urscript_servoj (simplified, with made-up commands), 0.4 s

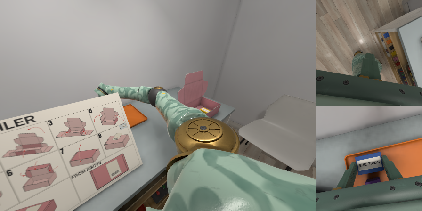R joints 92 61 -76 69 -138 83 -159, 656 -542 20, 37 -24 -90, -56 -83 -1, 59. L joints 125 63 -84 138 -116 118 -128, 397 236 158, 18 -1 -98, 27 -96 6, 0. Torso joints 192. Base. Head -73 31. Camera 161 -86 428, 26 -82 -51, -95 -30 0
right: servoj([1.6064, 1.0608, -1.3336, 1.2017, -2.4105, 1.4407, -2.7789])
right: rq_move(119)
left: servoj([2.1784, 1.1078, -1.4594, 2.4128, -2.0275, 2.0655, -2.2367])
left: rq_move(255)
set_torso([0.192])
set_base([0.000, 0.000, 0.0000])
set_head([-1.2690, 0.5357])

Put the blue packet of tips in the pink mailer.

right: servoj([1.6842, 1.1231, -1.3254, 1.2859, -2.4210, 1.5754, -2.7172])
right: rq_move(125)
left: servoj([2.1784, 1.1069, -1.4595, 2.4125, -2.0276, 2.0656, -2.2362])
